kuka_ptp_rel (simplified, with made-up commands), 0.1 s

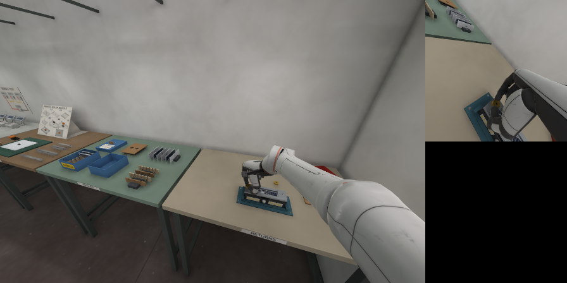R joints -2 -9 119 9 38 -39, 574 76 63, 4 1 -100, 95 32 4, 9, tips 25 45 154, 25 86 156, 9 64 89, -14 61 79, -31 59 73. Torso joints 279. Base. Camera 32 171 576, 88 14 -45, 15 -99 0

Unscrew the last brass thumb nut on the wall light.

PTP_REL {A1 1.40, A2 1.11, A3 -1.06, A4 3.67, A5 3.16, A6 -9.29}
GRIP(0.0)
